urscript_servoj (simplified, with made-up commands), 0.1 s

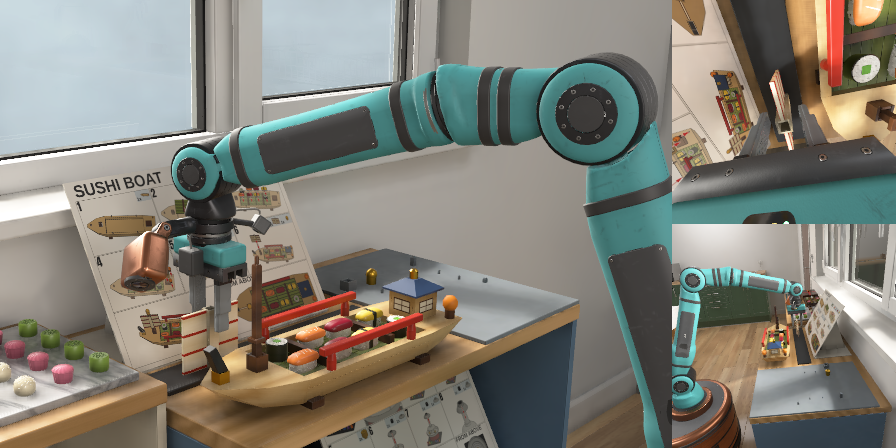R joints -24 16 92 0 71 -73, 742 304 82, 0 0 -100, -99 -13 0, 40. Camera -448 1062 596, 74 -62 -25, -64 -77 2
servoj([-0.4190, 0.2790, 1.6126, 0.0003, 1.2430, -1.2826])
rq_move(161)

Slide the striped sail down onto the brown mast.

servoj([-0.4188, 0.2791, 1.6116, -0.0003, 1.2452, -1.2826])
rq_move(173)
